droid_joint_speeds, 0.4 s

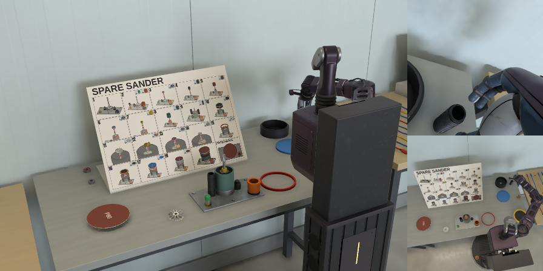R joints 91 50 -97 72 62 -61 64, 639 -339 97, 3 6 -100, 86 -51 0, 41, tips 13 13 104, 20 66 105, 5 66 105, -9 34 56, -18 34 49. Torso joints 612. Base. Camera -1084 918 952, 83 -36 -42, -41 -91 -4

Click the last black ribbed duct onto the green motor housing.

[-0.14, -0.10, 0.00, -0.16, -0.05, 0.13, 0.02, 0.49, 0.000, 0.000, 0.000, 0.000, 0.000, 0.000, 0.000, 0.000, 0.000, 0.000, 0.000, 0.000, 0.000, 0.000, 0.000, 0.001, 0.000, 0.000, 0.000]
